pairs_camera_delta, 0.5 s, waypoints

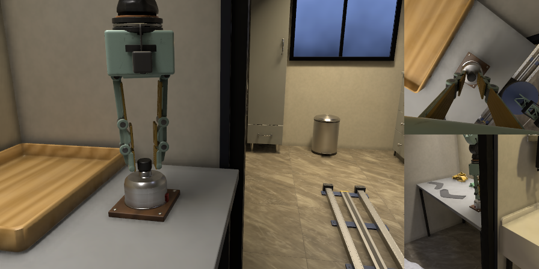R -115 44 685, 0 97 26, 97 -7 25, 38. Base. Camera 1108, -1 -96 -26

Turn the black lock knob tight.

position x=+0 y=+0 z=+0 rotation rx=-0.2 ry=-43.5 rz=-12.0 | base forward=+0 left=+0 turn_left=+0.0
